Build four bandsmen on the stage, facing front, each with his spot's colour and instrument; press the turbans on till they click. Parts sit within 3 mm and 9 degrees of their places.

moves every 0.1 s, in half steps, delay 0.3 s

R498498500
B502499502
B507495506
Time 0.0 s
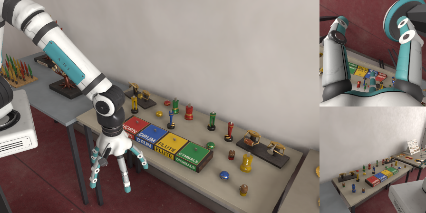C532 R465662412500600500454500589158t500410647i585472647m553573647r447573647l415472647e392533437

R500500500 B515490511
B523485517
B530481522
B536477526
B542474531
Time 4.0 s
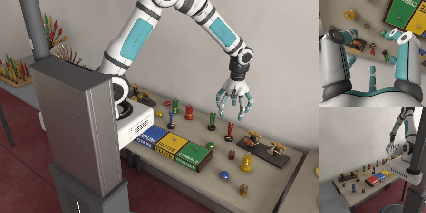C532 R577666506500600500477500597100t500437647i553483647m533545647r467545647l447483647e501539480

R516540549502552498500t500509500i489504500m493490500r507490500l511504500
R514544546502552498500t500511500i494502500m497495500r503495500l506502500
R513546542500552500500t500511499i494502499m497495499r503495499l506502499
R512548536500548500500t500511499
R510546529500542498500t500506500i497501500l503501500
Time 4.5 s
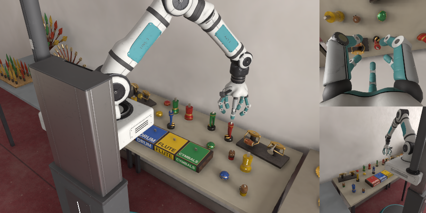C532 R582677521500600500527500596068t500451647i537488647m522531647r477531647l463488647e510548488

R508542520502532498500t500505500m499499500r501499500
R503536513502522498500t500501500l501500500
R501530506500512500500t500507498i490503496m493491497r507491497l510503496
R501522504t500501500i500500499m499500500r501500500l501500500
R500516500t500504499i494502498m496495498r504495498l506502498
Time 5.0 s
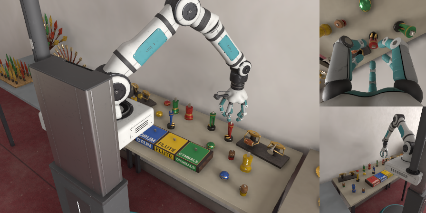C532 R585690529500600500562500578054t500463647i533489647m520527646r480528646l467489647e518558495

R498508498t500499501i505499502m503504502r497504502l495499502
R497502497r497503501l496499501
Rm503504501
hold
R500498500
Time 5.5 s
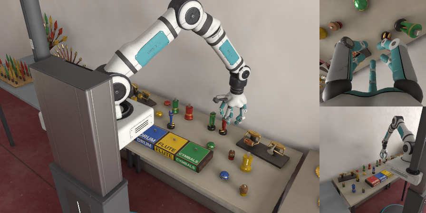C532 R586696530500600500565500576047t500467646i529491646m518525646r482525646l471491646e520562497

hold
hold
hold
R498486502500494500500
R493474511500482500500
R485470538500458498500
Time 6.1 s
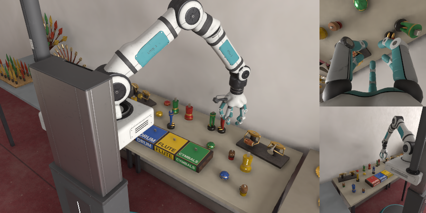C532 R586696530500600500564500576052t500466647i532490647m520527646r480527646l468490646e520562497

R478476563502438498500
R474496570500434500500
R478516561500442500500
R486524536500466500500
R493520511502488500500
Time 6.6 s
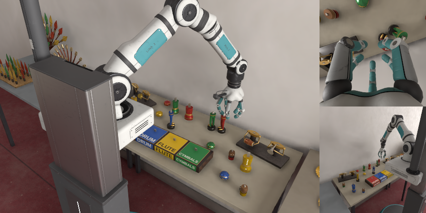C532 R583690538500600500539499592052t500466647i532490647m520527646r480527646l468490646e517560500

R498512500
hold
hold
hold
hold
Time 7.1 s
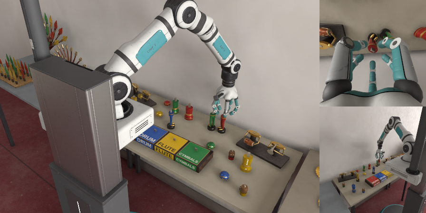C532 R580695547500600501511500599052t500466647i532490647m520527646r480527646l468490646e517564505

hold
R498496498
hold
R498496498
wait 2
R498508500t500502500i498500500m499499500r501499500l501500500
R498520500498502500500t500505500i495501500m497496500r503497500l504501500
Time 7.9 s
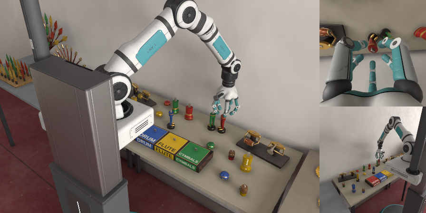C532 R580695547500600501512499599052t500466647i532490647m520527646r480527646l468490646e517563505

R500526500t500505500
R500528500t500505500i495502500m497496500r503496500l504501500
R498526500t500505500i495502500m497496500r503496500l504502500
R498520500t500505500i495502500m497496500r503496500l504502500
R498512500t500505500i495502500m497496500r503496500l504502500
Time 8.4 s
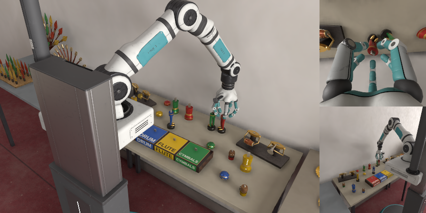C532 R580700547500600500513500599044t500471647i528491647m518524646r482525646l471490646e518566506

R498506498t500505500i495502500m497496500r503496500l505501500
Rt500505500i495502500m497496500r503496500l505501500
Rt500503500i494501500m497496500r503496500l505501500
Rt500499500i494501500m500500499r503496500l505502500
Ri496501499m500500499r500500499l505502500
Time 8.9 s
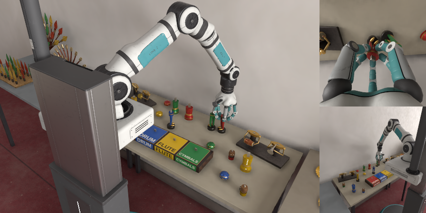C532 R580704547500600500513500599030t500478647i521494647m514519647r486519647l477493647e520569507

Rt500505498i495502497m497495498r503496498l504501498
Rt500511496i488504493m492489495r507490494l510503494
Rt500514493i482506489m488484490r511485490l516505489
R500496500t500514492i481506488m488483489r512484489l518506489
R500484500t500514493l517506490
R498466498i482506489
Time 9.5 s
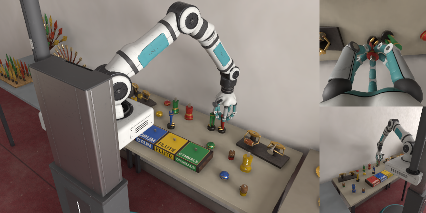C532 R580704547500600500513500599026t500479647i518494647m513518647r488517647l481494647e520569507

R498438498
R498410498500498500500
R494390499500492500500
R490382500500488500500
R475394501500486500500
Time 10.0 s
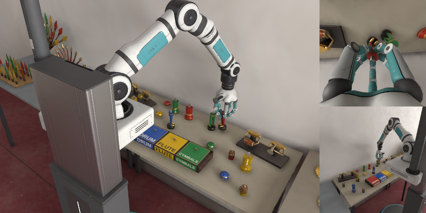C532 R580697547500600500513500599025t500480647i517495646m512518647r488517646l481494646e517564506

R459414501500484500500
R430446502500482502500
R403474505500482502500m488483489l516505491
R386490505500482500500
R380496506500480500500
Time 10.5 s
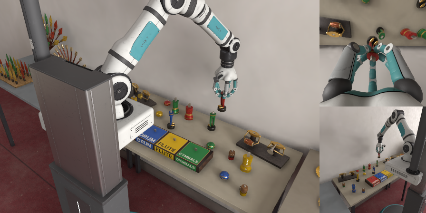C532 R574669547501600500501500600025t500480647i517495646m512518647r488517646l481494646e505548499

R375500507500480502500
R376500505500480502500
R378500505500480500500
R378502505500480500500
R378504505500480502500
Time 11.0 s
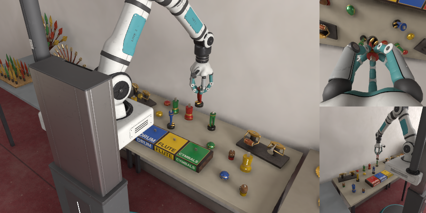C532 R543666549501600500483500599025t500480647i517495646m512518647r488516646l481494646e487537495

R378504505500480502500i483506490m488482488l515506492
R378508505500480502500
R380510506502480502500
R380516506502480502500
R382526504500480502500
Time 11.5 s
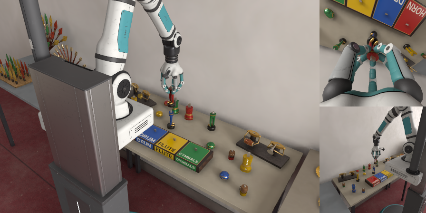C532 R509667551501600499464501593025t500480647i517495646m512517647r488516646l481494646e472531491

R394544505500482502500
R411560504502484502500
R442570501502490502500
R473568500500496502500
R492552500
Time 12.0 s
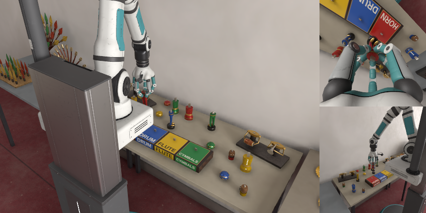C532 R477674553502600500447501585025t500480647i517495646m512517646r488516646l481494646e463530493

R498532500
R500514498
R500502498502500500500
hold
hold
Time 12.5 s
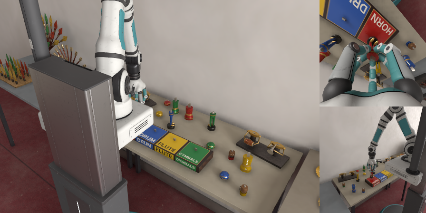C532 R468690553501600499443501582025t500480647i517495646m512517646r488516646l481494646e462536507

R503500497500500502500
R505500495
R505504495500500502500
R503510497
R500512498
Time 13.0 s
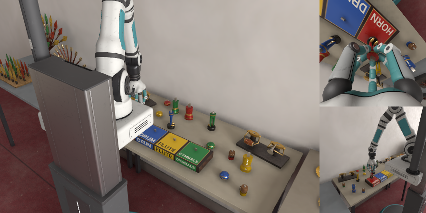C532 R468690553500600500443500582025t500480647i517495646m512517646r488516646l481494646e462537508

R500512498
R501512496t500514492i484506491r512484489l514505492
R501510496
R500508498
R500506498
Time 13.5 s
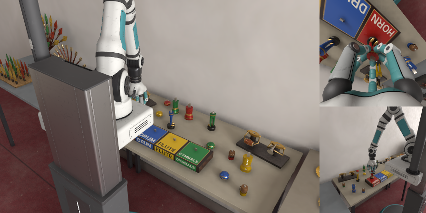C532 R469693553499600499443500582025t500480647i517495646m512517646r488516646l481494646e463538511

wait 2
Rt500507497i492503496m493490494r506491495l507503497
Rt500500501i499500500m500499500r500499500l501500500
Rt500499500i501500500m500501500r500501500l499500500
Rm500501500r500501500
Rt500500499i500500499r500501499l499500499
Rt500499499i501500499m500500499r499501499
